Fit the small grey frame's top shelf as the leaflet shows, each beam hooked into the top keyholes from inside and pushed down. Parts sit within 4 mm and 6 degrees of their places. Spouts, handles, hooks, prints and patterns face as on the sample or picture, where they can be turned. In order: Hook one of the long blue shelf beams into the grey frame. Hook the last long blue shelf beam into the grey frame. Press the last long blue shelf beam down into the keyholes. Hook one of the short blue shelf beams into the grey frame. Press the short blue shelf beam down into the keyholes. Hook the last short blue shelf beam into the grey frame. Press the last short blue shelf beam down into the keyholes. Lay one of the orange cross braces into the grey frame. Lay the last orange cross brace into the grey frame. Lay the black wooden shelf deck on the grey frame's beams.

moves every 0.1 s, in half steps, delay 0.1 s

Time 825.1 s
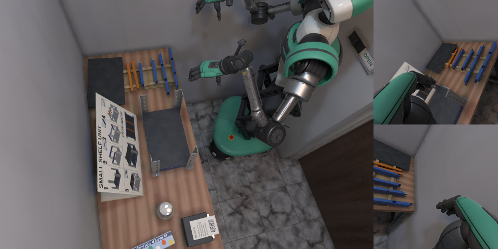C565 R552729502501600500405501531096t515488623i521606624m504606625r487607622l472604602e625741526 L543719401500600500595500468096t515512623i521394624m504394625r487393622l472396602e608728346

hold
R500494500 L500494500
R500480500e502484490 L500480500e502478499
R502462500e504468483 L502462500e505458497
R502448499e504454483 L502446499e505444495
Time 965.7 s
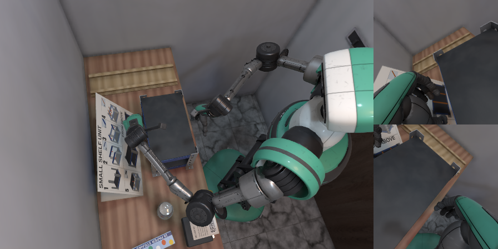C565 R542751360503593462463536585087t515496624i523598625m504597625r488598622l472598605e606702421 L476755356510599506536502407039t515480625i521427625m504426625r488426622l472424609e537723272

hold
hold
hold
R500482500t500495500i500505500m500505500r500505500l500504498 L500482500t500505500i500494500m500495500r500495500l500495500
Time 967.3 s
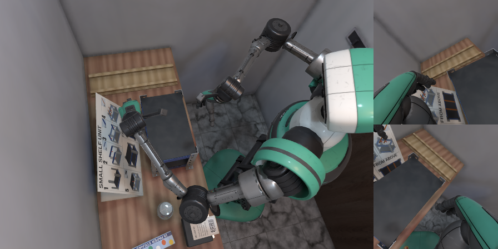C565 R542723360503593462463536586096t515488623i521602625m504606625r488606622l472604602e602675424 L476727356509599506536502407096t515512623i521396625m504394626r487393622l473398604e529715274

hold
hold
hold
hold
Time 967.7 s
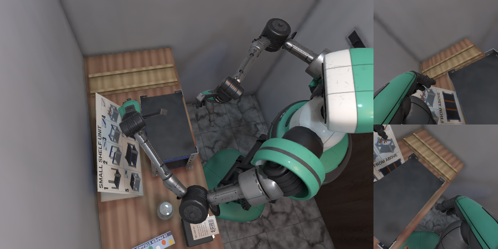C565 R542723360503593462463536585096t515488623i521602625m504606625r488606622l472604602e602676424 L476727356509599506536502407096t515512623i521396625m504394626r487393622l473398604e529715274

hold
hold
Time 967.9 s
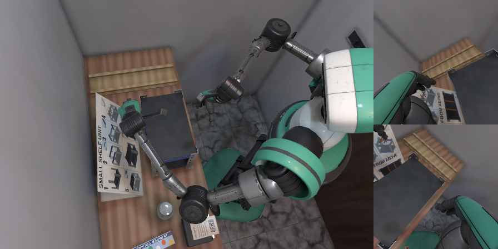C565 R542723360503593462463536585096t515488623i521602625m504606625r488606622l472604602e602676424 L476727356509599506536502407096t515512623i521396625m504394626r487393622l473398604e529715274

hold
hold
hold
hold
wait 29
done
